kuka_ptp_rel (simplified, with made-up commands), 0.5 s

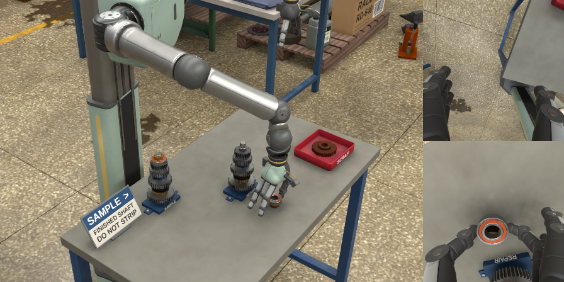R joints 90 21 -125 57 -59 18 -114, 653 -253 850, 0 0 -100, -42 -91 0, 42, tips 0 -32 145, 23 80 144, 0 28 146, -23 84 143. L joints 142 63 -136 113 -84 20 -139, 453 403 1105, -1 0 -100, 0 -100 0, 126, tips 0 76 145, 23 -74 147, 0 -74 147, -23 -74 147. Torso joints 792. Base. Camera 1087 -1655 2048, -35 75 -56, 91 43 0

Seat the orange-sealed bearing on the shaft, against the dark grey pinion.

R: PTP_REL {A1 10.04, A2 4.09, A3 2.50, A4 9.40, A5 -7.71, A6 1.11, A7 1.60}
R: GRIP(26.7)
